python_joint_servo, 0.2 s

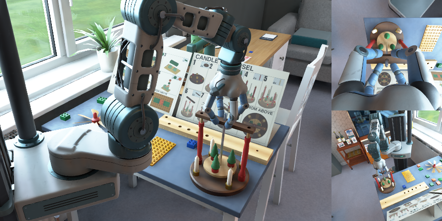R joints 37 -48 6 113 0 61 -68, 518 -34 233, 0 0 -100, 18 98 0, 36, tips 0 -28 156, 28 0 156, 0 27 156, -27 0 157. Torso joints 581. Base. Camera 13 -764 757, 33 80 -50, 92 -38 0
arm.servo_j([0.645, -0.846, 0.102, 1.968, 0.004, 1.070, -1.194])
arm.gripper.move(0.036)
arm.move_thumb(0.000, -0.028, 0.156)
arm.move_index(0.028, 0.000, 0.156)
arm.move_middle(0.000, 0.027, 0.156)
arm.move_ring(-0.027, 0.000, 0.157)
torso.move(0.581)
base.move(0.000, 0.000, 0.000)

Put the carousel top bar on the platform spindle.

arm.servo_j([0.647, -0.847, 0.103, 1.974, 0.004, 1.062, -1.195])
arm.gripper.move(0.021)
arm.move_thumb(0.000, -0.018, 0.153)
arm.move_index(0.011, -0.003, 0.149)
arm.move_middle(0.004, 0.013, 0.150)
arm.move_ring(-0.014, -0.003, 0.151)
